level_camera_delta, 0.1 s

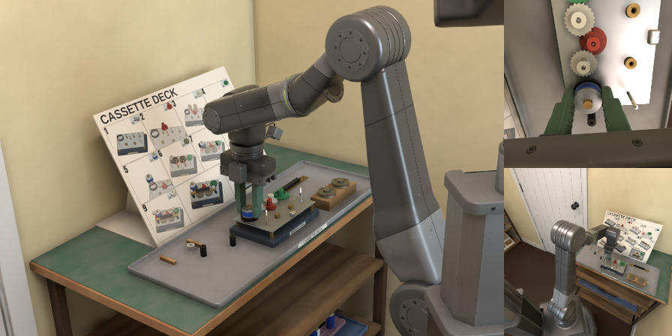R -32 669 1318, -1 100 -1, 80 1 -59, 29. Base. Camera 1531, -2 40 92, 100 4 0

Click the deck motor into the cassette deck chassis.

R500485500500500500515 B500500500
